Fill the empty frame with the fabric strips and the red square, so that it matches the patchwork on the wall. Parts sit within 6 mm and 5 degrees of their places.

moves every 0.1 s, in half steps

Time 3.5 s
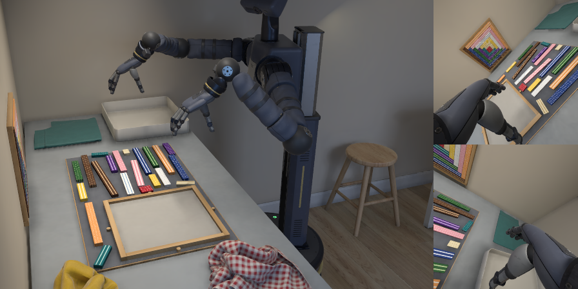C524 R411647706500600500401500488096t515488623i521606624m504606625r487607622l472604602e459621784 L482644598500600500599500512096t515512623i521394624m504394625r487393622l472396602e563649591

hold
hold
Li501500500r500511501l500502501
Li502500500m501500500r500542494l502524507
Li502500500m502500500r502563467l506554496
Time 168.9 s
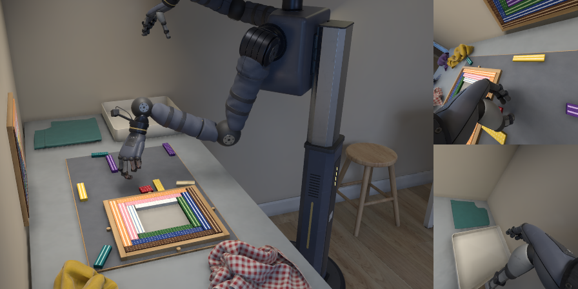C524 R439597738500600500412500548096t515488623i521606624m504606625r487607622l472604602e522575772 L427688612507598517541482589027t515474624i524432625m507432625r490460566l478461560e510662635

L458498567493536504500e492498488
L456498567493538507500e488500465
L457500566493538507500e484500452
L460500566494536505500e478496452
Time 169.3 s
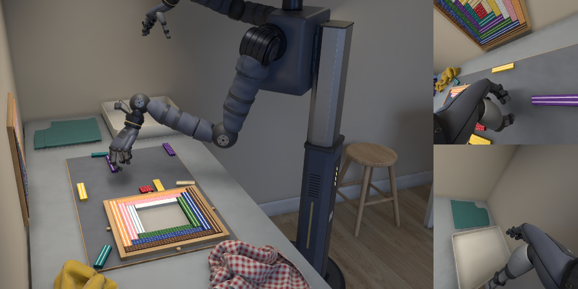C524 R439597738500600500412500548096t515488623i521606624m504606625r487607622l472604602e522575772 L418688626507599509565489575027t515474624i524432625m507432625r490460566l478461560e507662630

L461500565494536505500e471492453
L460500566495536507500e467488454
L460502566497536508500e468488470
L461506565497536508500e474488492
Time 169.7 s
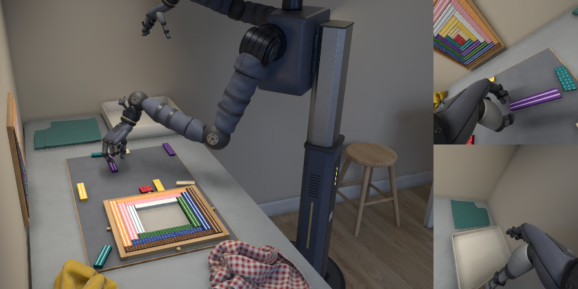C524 R439597738500600500412500548096t515488623i521606624m504606625r487607622l472604602e522575772 L409689640504600503583495556027t515474624i524432625m507432625r490460566l478461560e501660621

L461508562497536508500
L469508549497532508500
L480508534498526507500
L489504518
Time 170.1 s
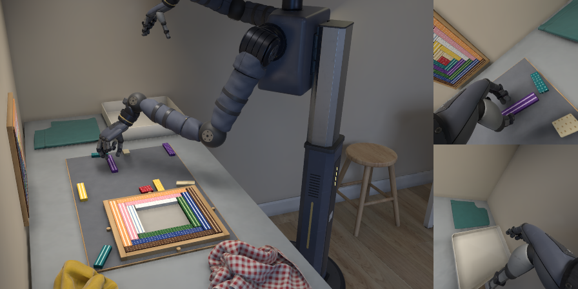C524 R439597738500600500412500548096t515488623i521606624m504606625r487607622l472604602e522575772 L404691650500600500593500537027t515474624i524432625m507432625r490460566l478461560e497658622

L496500504501504501500
hold
hold
hold
hold
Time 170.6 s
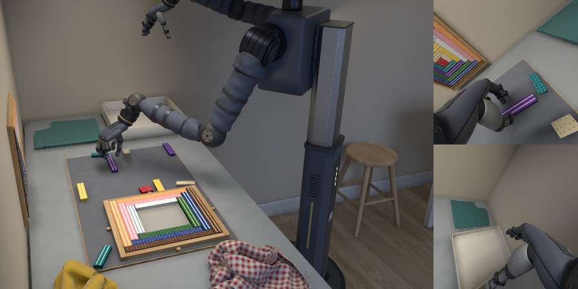C524 R439597738500600500412500548096t515488623i521606624m504606625r487607622l472604602e522575772 L403691650500600500593500537027t515474624i524432625m507432625r490460566l478461560e497658622

L499514499500502500500
L497528497
L500534497
L501528499
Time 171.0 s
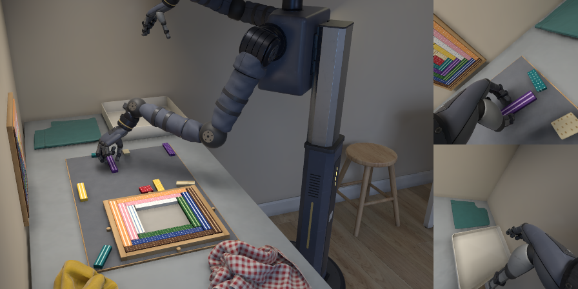C524 R439597738500600500412500548096t515488623i521606624m504606625r487607622l472604602e522575772 L403696649500600500593500536027t515474624i524432625m507432625r490460566l478461560e498658622

L500520500
L500510500
hold
hold
L500500500t500496500i500504500m500504500
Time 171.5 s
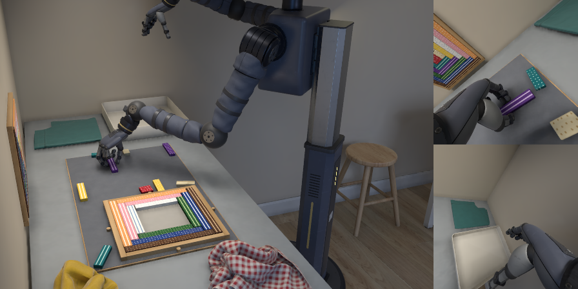C524 R439597738500600500412500548096t515488623i521606624m504606625r487607622l472604602e522575772 L403698649500600500593500536027t515474624i524432625m507432625r490460566l478461560e498658622

Lt500495500i500505500m500505500
Lt500495500i500505500m500505500
Lt500499500i500501500m500501500
L501498501t500497499i500501499m500501499r500500498l501500499
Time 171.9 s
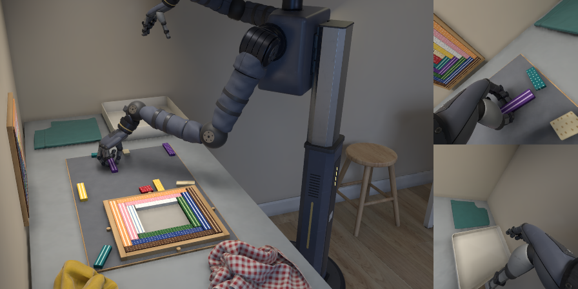C524 R439597738500600500412500548096t515488623i521606624m504606625r487607622l472604602e522575772 L403698649500600500593500536022t515472625i524435626m507435626r490460566l478461560e498658622

L501486501l501500498
L503472497t500495499i500503500m499503499r500500498l500500497
L511466482500500497500r500499498
L526468466500500492500
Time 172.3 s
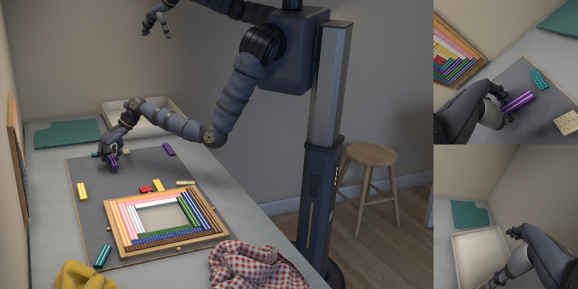C524 R439597738500600500412500548096t515488623i521606624m504606625r487607622l472604602e522575772 L405693647501600500593499536021t515471625i524436626m506436625r490460563l478461557e498658621

L541470444499500487500
L553474428499498484500
L561484418499498484500
L562494414499500484500
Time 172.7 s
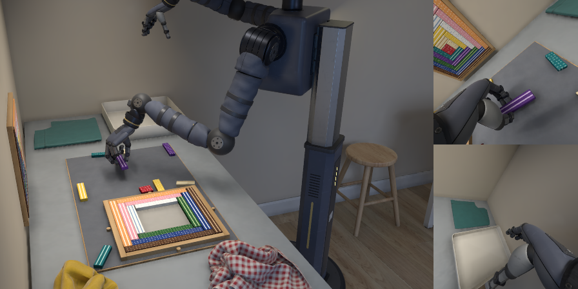C524 R439597738500600500412500548096t515488623i521606624m504606625r487607622l472604602e522575772 L417688632512599500592489537021t515472625i524436626m506436625r490459563l478461557e504660612

L562500414499500484500e540502437
L564500415501500483500
L564500415501500483500
L564500415499498484500
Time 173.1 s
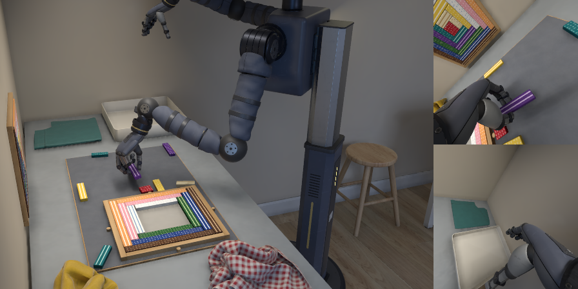C524 R439597738500600500412500548096t515488623i521606624m504606625r487607622l472604602e522575772 L431688614523597500591479537021t515471625i524436626m506436625r490459563l478461557e513660599

L564500415499498484500
L562502417499500484500
L561502415499500484500
L562500414499498484500
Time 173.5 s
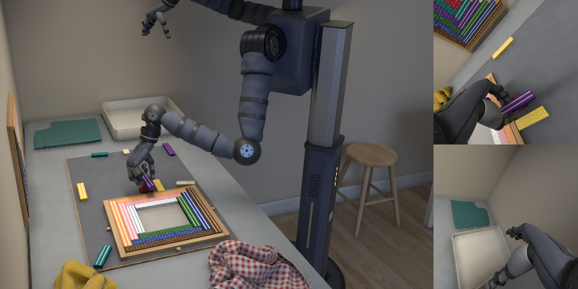C524 R439597738500600500412500548096t515488623i521606624m504606625r487607622l472604602e522575772 L444688595533594500587469537021t515471625i524436626m506436625r490459563l478461557e524658589

L564500415501498486500
L564500415501500489500
L564500415499500493500
L565500417
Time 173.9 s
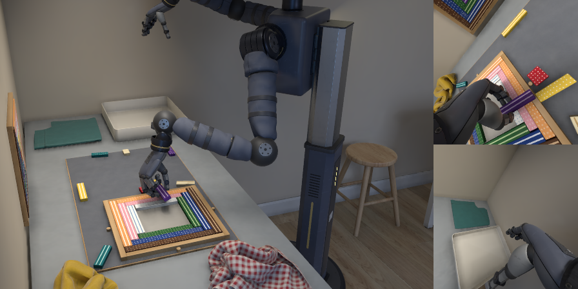C524 R439597738500600500412500548096t515488623i521606624m504606625r487607622l472604602e522575772 L458688577539592501585463538021t515471625i524436626m506436625r490459563l478461557e535655581

L566502418
L562504422
L548502437
L535502455
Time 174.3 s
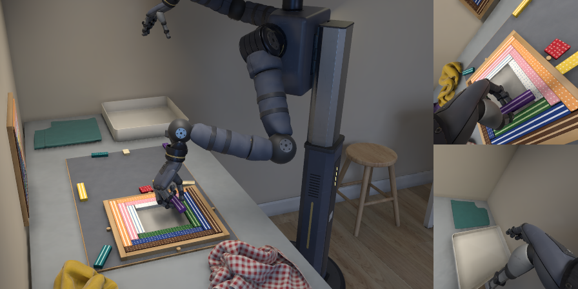C524 R439596738500600500412500548096t515488623i521606624m504606625r487607622l472604602e522575772 L470689562539592501585463538021t515471625i524436626m506436625r490459563l478461557e549651577

L517502477
hold
L500500500
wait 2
L500508500500498500500
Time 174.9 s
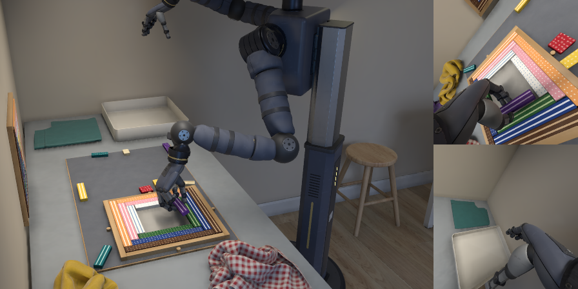C524 R439597738500600500412500548096t515488623i521606624m504606625r487607622l472604602e522575772 L471689560540592501585463538021t515471625i524436626m506436625r490459563l478461557e551650577

L497518500501496501500
L497522500
L500520500
L499512501
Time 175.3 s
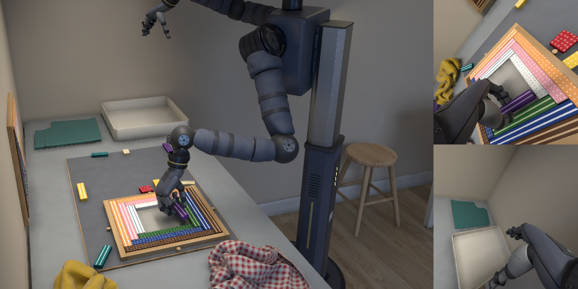C524 R439597738500600500412500548096t515488623i521606624m504606625r487607622l472604602e522575772 L471693560539592502584463539021t515471625i524436626m506436625r490459563l478461557e551651578

L498504504503500500500
L499504501510500505500
L502506496517500507500
L503508494518500508500
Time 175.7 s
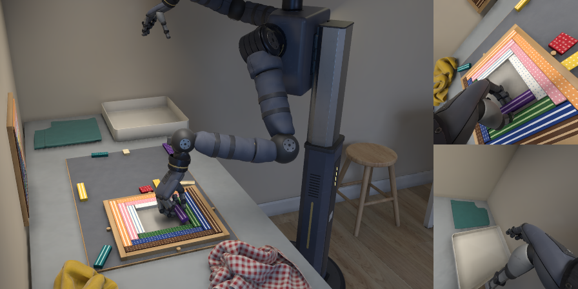C524 R439597738500600500412500548096t515488623i521606624m504606625r487607622l472604602e522575772 L471695560537593508585463537021t515471625i524436626m506436625r490459563l478461557e551651579

L503506497517500507500t501497499m500502499
L501502499t500499500i500501500m500501500
L500496500t500501500i500499500m500499500
Lt500502500i500497500m500497500
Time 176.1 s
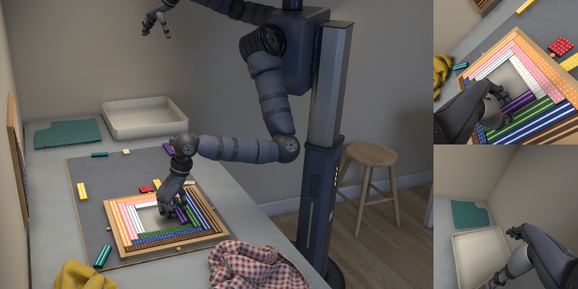C524 R439596738500600500412500548096t515488623i521606624m504606625r487607622l472604602e522575772 L471695560534593515586463534022t515473625i524436626m506436626r490459563l478461557e552651580

Lt500503500i500496500m500496500
Lt500504500i500495500m500495500
Li500496500m500497500r500500501l500500501
Lt500501500r500500502l500500502
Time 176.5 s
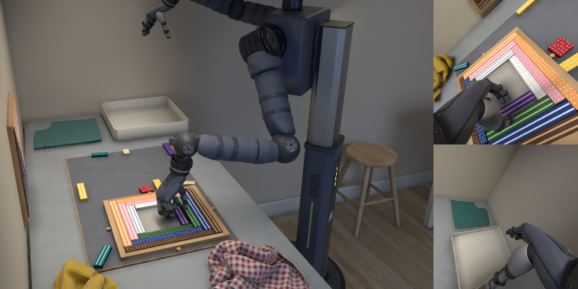C524 R439597738500600500412500548096t515488623i521606624m504606625r487607622l472604602e522575772 L471695560534593515586463534031t515476625i524430626m506430626r490459563l478461557e552651580

L500500500
Lr500500502
Li500501500l501500501
L508500503
L515500505
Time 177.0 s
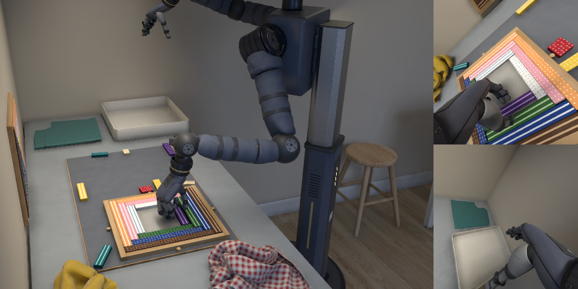C524 R439597738500600500412500548096t515488623i521606624m504606625r487607622l472604602e522575772 L471695561534593515586463534031t514476625i524430626m506430626r490459566l479461559e553651580

L515500505
L508500503i500500499
L500500500
L496496498
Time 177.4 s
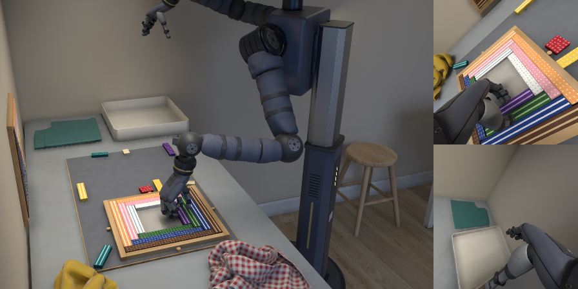C524 R439596738500600500412500548096t515488623i521606624m504606625r487607622l472604602e522575772 L473695561534593515586463534031t514476625i524431625m506430626r490459566l479461559e554651580

L494480500
L496466501t501498499
L495470518500500503500t501496499i499501500m500502499r500500499l500500499
L494482541498500504500t500499500i500502500m500502500r500501500l500500501
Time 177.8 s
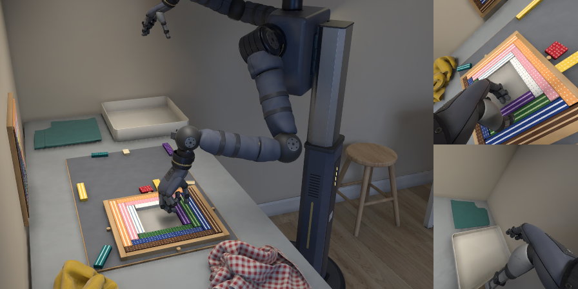C524 R439596738500600500412500548096t515488623i521606624m504606625r487607622l472604602e522575772 L472690562533593515587463534029t515474624i524431625m506431625r490459566l479461559e554651579

L491490570497502506500t500498500i500501500m500501500r500500499l500500499
L487492593497502508500m500501500r500500498
L485496603497500508500t500501500r500500501l500500501
L485498605497500508500t500501500r500500501l500500501e502512523
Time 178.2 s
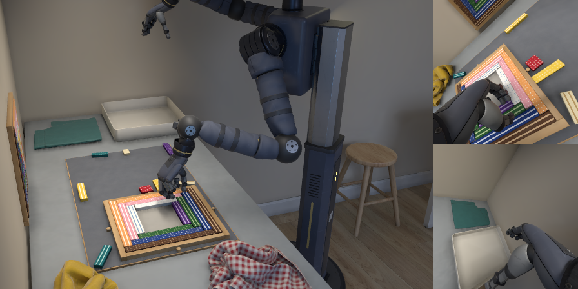C524 R439597738500600500412500548096t515488623i521606624m504606625r487607622l472604602e522575772 L469688580529595512589469534026t515473624i524432625m506432625r490460565l479461559e555655586

L483500607497500508500i500501500e500504508
L485500605497500508500e491508514
L485498605498500507500e481510509
L486500607498500507500e477514516
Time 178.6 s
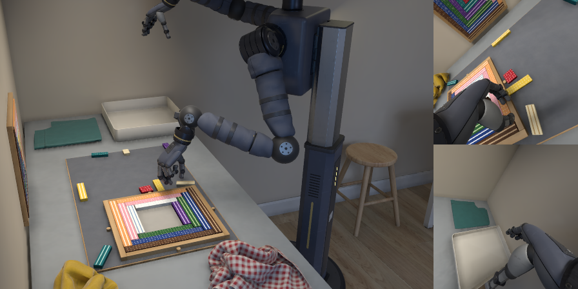C524 R439596738500600500412500548096t515488623i521606624m504606625r487607622l472604602e522575772 L466688603523597509590475535027t515474624i524433625m506432625r490460566l479461560e553656589

L485500608497500508500e473520530
L485500608497500508500e462518524
L485498605497502508500e459518526
L485500605497502508500e458522540
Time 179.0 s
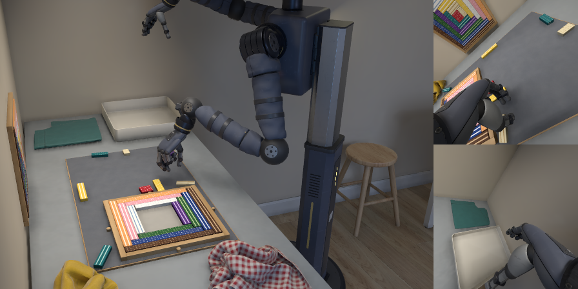C524 R439597738500600500412500548096t515488623i521606624m504606625r487607622l472604602e522575772 L462688625517598506592482536026t515474624i524433625m506432625r490460566l479461560e545660594

L483500607500500508500e449520536
L486500607498500507500e444516537
L485500605497500508500e436512536
L485500605497500508500e438512548
